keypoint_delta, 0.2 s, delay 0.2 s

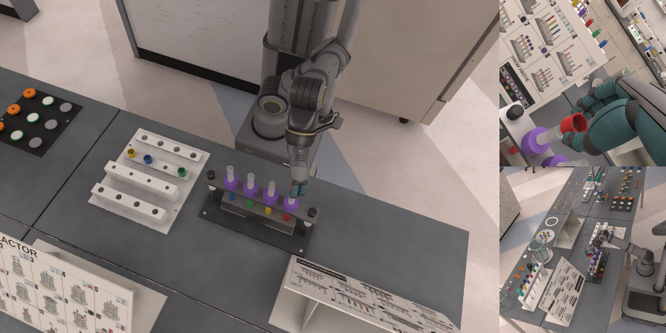R 119 715 364, -2 100 -2, -13 -2 -99, 19, tips 13 22 104, 21 54 105, 6 54 105. Base. Camera 990, 2 86 50, 100 -2 0

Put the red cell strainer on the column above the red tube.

R500510501497499484501500515t500507499i499497499m500496498 B500500500
